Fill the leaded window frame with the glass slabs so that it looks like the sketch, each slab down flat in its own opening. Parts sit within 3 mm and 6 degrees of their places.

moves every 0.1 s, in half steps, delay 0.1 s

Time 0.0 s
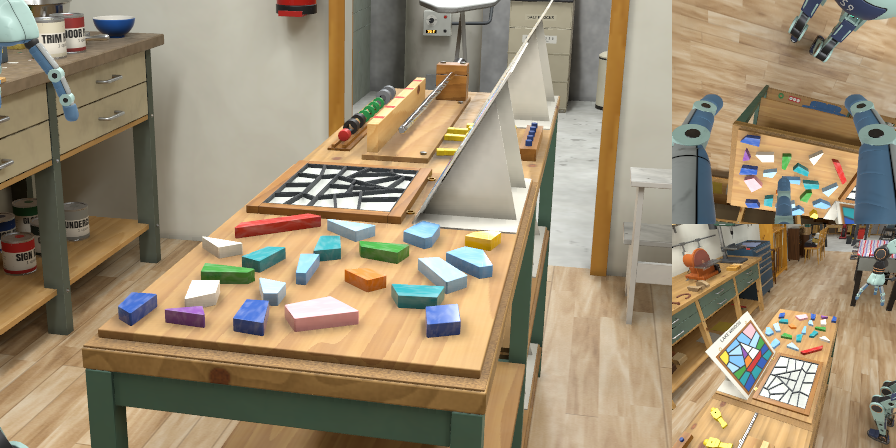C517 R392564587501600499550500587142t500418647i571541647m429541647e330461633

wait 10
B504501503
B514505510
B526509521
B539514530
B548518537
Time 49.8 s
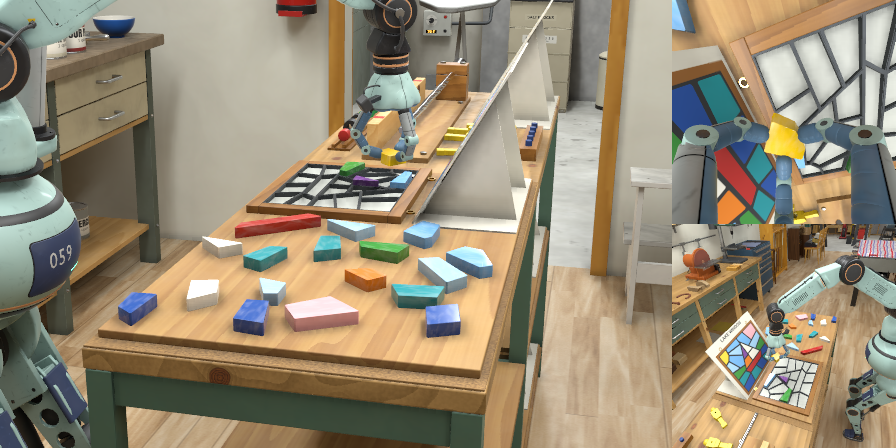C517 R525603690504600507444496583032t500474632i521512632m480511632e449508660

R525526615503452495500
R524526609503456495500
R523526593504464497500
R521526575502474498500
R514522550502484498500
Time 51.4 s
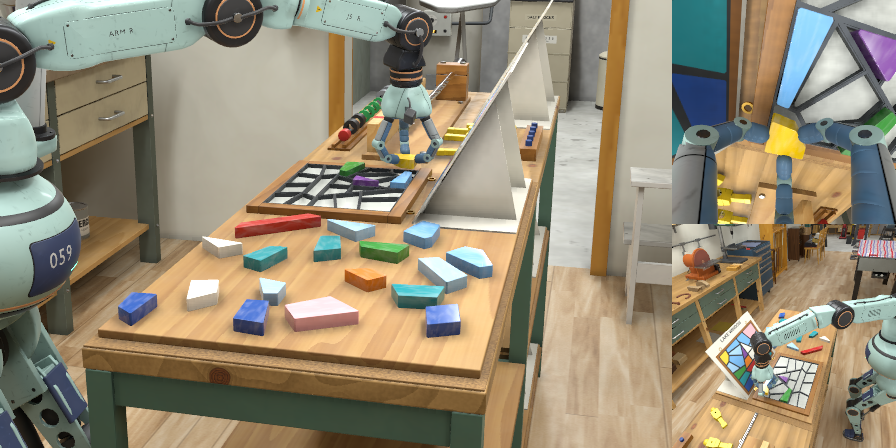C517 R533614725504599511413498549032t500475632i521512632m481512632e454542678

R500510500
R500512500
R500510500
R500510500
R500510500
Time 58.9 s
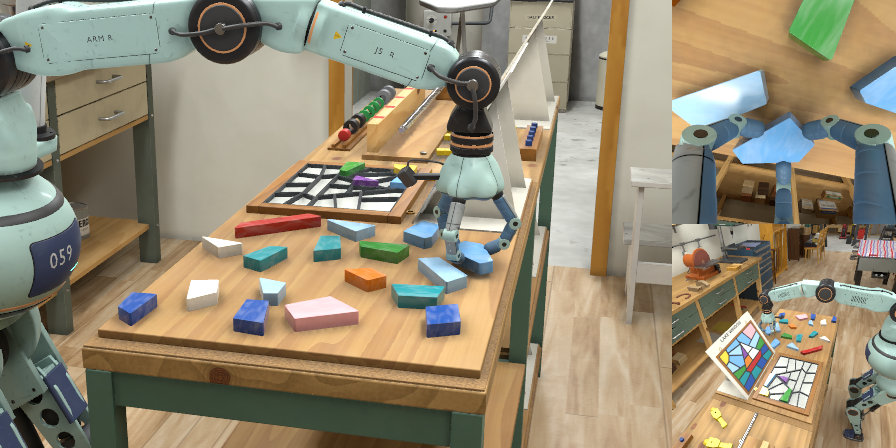C517 R547615607501600499548500588046t500468637i526515633m473515633e462536621

R449440569500470500500
R436444590500460500500t500514494i483492491
R428456598500454502500
R425464603500450502500
R426470602500448502500
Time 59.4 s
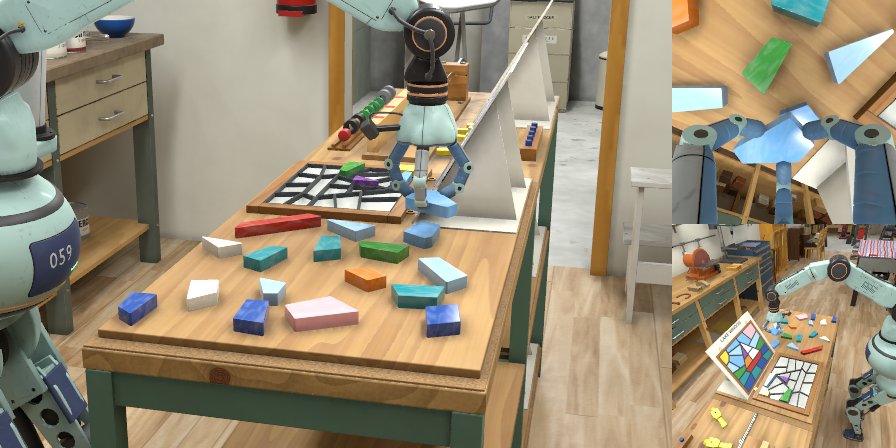C517 R529602630502600499512500599046t500469637i526515634m473515633e450504632

R434480609500446502500
R448492616500446502500
R465504623500444502500
R478512627500444502500
R487518629500444502500
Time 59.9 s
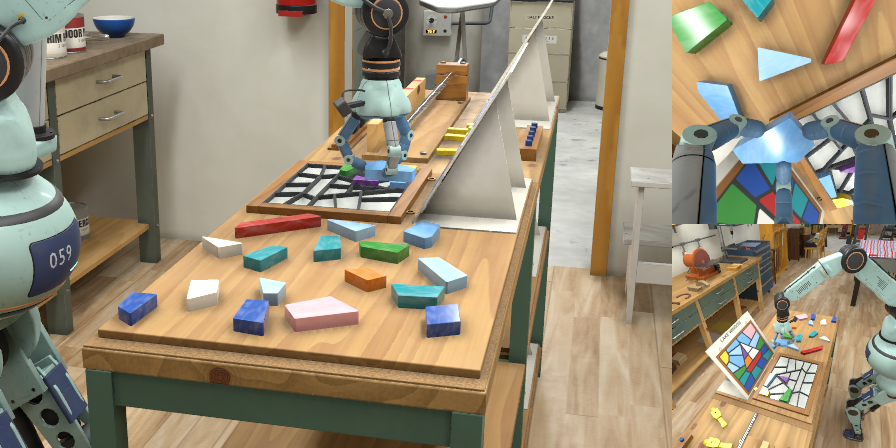C517 R517601662501600499461501592046t500469637i526515634m473515633e443495647

R491520628500444502500
R492520626502446500500
R494520626502450500500t500514493m517490492
R494522626502454500500
R497522617502458500500
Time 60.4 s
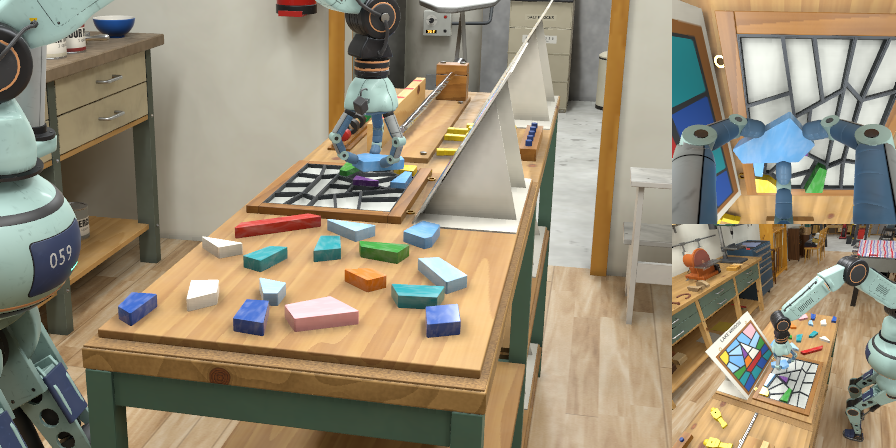C517 R515607697501600500422501562046t500469637i526515633m473515633e445504664

R497522600502466500500
R498522580502476500500
R498518549502486500500
R499514525502494500500
R500506510
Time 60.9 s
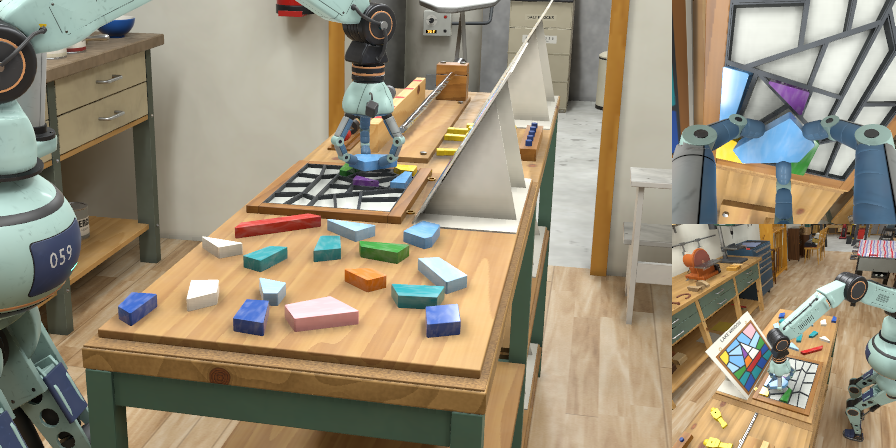C517 R514612716501600500411500545046t500469637i526515633m473515633e447514674

R501502504
R500500502500500498500
hold
Rt500515492i483493492m518491492
hold
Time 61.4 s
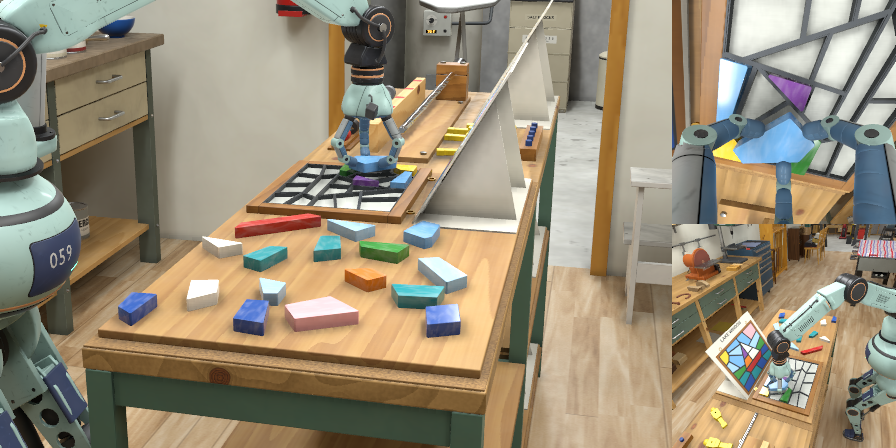C517 R514612716501600500411501545046t500469637i526515634m473515633e447514675

hold
R500502498500500498500
R500506498497500495500
R500508498496500493500
R500510500
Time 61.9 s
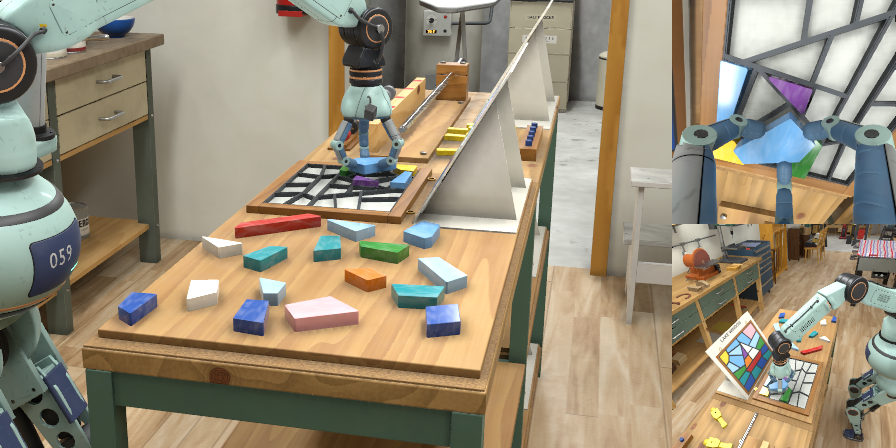C517 R514614716505600499411505545046t500469636i526516634m473516634e446513675

R498512500
R500510500
R500508500
R500508500
R500508500
